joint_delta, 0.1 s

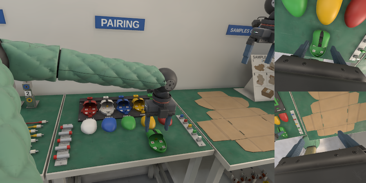R joints -16 126 25 111 124 -82 32, 644 -439 332, 0 0 -100, 0 -100 0, 110. L joints 101 26 -103 115 95 -78 84, 634 -41 57, 0 0 -100, -6 -100 0, 72. Torso joints 530. Base. Camera 123 217 494, 85 -27 -45, -27 -96 8

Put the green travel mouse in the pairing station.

L491499495499489505501500 B500500500
